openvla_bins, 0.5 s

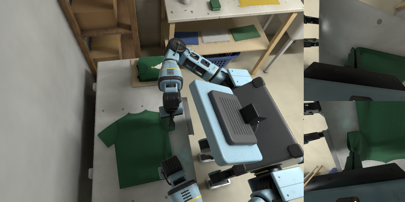R 101 93 1106, 8 47 88, -98 21 -3, 3. L 94 355 1005, 7 46 89, -98 20 -2, 4. Base. Camera 1940, -3 -48 -88

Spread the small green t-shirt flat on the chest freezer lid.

93 124 106 132 145 119 3 116 126 120 134 152 115 3 128 128 128
